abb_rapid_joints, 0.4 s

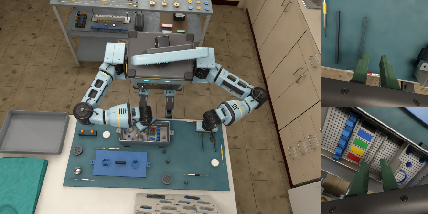R joints 111 27 -92 125 85 -88 56, 351 -66 112, 0 1 -100, 68 -73 -1, 22. L joints 109 62 -79 129 91 -95 66, 390 263 164, 0 -1 -100, -2 -100 1, 21. Torso joints 420. Base. Camera 878 -38 1358, -48 4 -88, -2 100 5
T_ROB_R: MoveAbsJ [111.0,26.7,-92.3,125.5,84.6,-88.4,56.1], vmax, fine, tool0;
T_ROB_R: g_MoveTo 22.0;
T_ROB_L: MoveAbsJ [109.2,62.2,-79.4,129.0,91.2,-95.5,65.7], vmax, fine, tool0;
T_ROB_L: g_MoveTo 20.7;
Set_torso [420.4];
Set_base [0.0,0.0,0.0];

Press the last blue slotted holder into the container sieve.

T_ROB_R: MoveAbsJ [112.3,32.6,-93.6,129.5,84.8,-87.5,38.4], vmax, fine, tool0;
T_ROB_L: MoveAbsJ [109.3,62.2,-79.3,129.0,91.3,-95.6,65.7], vmax, fine, tool0;
Set_base [0.1,0.0,0.0];
